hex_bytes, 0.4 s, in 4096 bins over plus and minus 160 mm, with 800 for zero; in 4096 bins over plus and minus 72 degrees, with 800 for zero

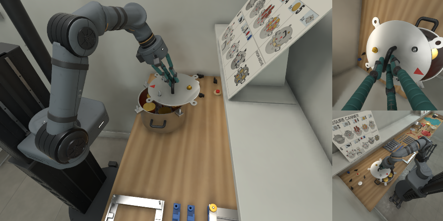R 10 485 654, 43 90 2, -54 28 -79, 22. Base. Camera 712, -3 72 70, 100 4 0

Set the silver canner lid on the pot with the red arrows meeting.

73B7FA7FA8037F77F8E97800800800
